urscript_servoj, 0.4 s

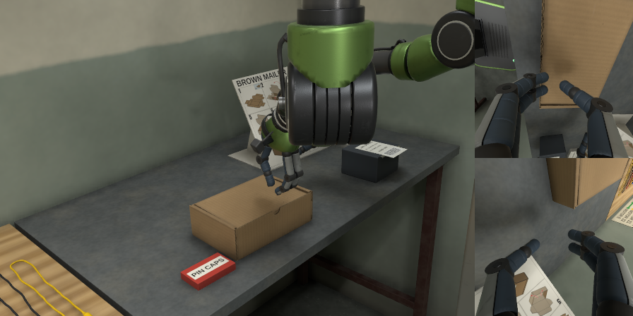R joints 0 5 75 -3 -66 -78, 555 -147 114, 31 59 -74, 0 78 62, 44, tips 0 -31 145, 12 30 146, -12 30 146. L joints -42 -10 93 -41 -54 -117, 407 26 121, 12 1 -99, 99 9 12, 17, tips 0 18 145, 12 -16 146, -12 -16 146. Torso joints 827. Base. Camera -328 653 575, 75 -54 -38, -60 -80 -5
servoj([0.0051, 0.0919, 1.3105, -0.0568, -1.1563, -1.3580]) # right
rq_move(166) # right
set_thumb([0.000, -0.031, 0.145]) # right
set_index([0.012, 0.030, 0.146]) # right
set_middle([-0.012, 0.030, 0.146]) # right
servoj([-0.7265, -0.1773, 1.6260, -0.7135, -0.9505, -2.0469]) # left
rq_move(221) # left
set_thumb([0.000, 0.018, 0.145]) # left
set_index([0.012, -0.016, 0.146]) # left
set_middle([-0.012, -0.016, 0.146]) # left
set_torso([0.827])
set_base([0.000, 0.000, 0.0000])

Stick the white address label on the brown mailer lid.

servoj([0.3765, -0.0644, 1.5223, 0.1112, -1.3615, -1.3908]) # right
servoj([-0.7265, -0.1759, 1.6239, -0.7144, -0.9508, -2.0462]) # left
rq_move(237) # left
set_thumb([0.000, 0.013, 0.144]) # left
set_index([0.012, -0.012, 0.145]) # left
set_middle([-0.012, -0.012, 0.145]) # left
set_base([0.000, 0.000, 0.0001])
